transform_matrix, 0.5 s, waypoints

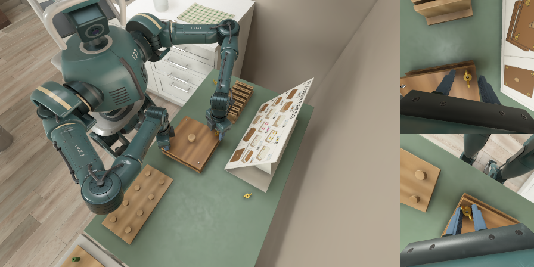R 274 -54 909, 0 0 -100, -66 76 0, 23. L 434 106 912, 0 0 -100, 92 -40 0, 54. Base. Camera 616 -337 1680, -27 45 -85, 86 50 -1
right matrix: -0.755 -0.656 0.002 0.274 -0.656 0.755 0.001 -0.054 -0.002 -0.001 -1.000 0.909; gripper: 0.023
left matrix: 0.398 0.917 -0.001 0.434 0.917 -0.398 0.001 0.106 0.000 -0.001 -1.000 0.912; gripper: 0.054
base: 0.000 0.000 0.000

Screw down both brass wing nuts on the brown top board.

right matrix: -0.755 -0.655 0.002 0.274 -0.655 0.755 -0.001 -0.054 -0.001 -0.002 -1.000 0.904; gripper: 0.000
left matrix: 0.396 0.918 -0.001 0.434 0.918 -0.396 0.001 0.106 0.000 -0.001 -1.000 0.913; gripper: 0.000
